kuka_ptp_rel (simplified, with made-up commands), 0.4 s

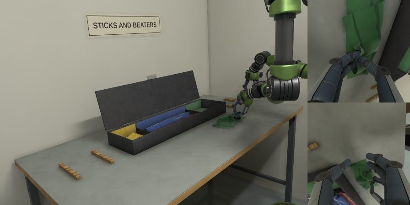R joints 0 -17 125 -6 -69 -163, 411 -219 932, 0 8 -100, -97 26 2, 35, tips 0 -27 145, 12 25 146, -12 25 146. L joints -58 -13 97 -68 -61 -94, 403 -21 849, 47 0 -88, 88 7 47, 0, tips 0 4 145, 12 -3 147, -12 -3 147. Torso joints 716. Base. Camera -291 1261 1295, 72 -65 -24, -68 -72 -8

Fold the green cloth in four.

R: GRIP(34.8)
L: PTP_REL {A1 5.98, A2 2.61, A3 4.58, A4 13.94, A5 -1.47, A6 -15.14}
L: GRIP(0.5)
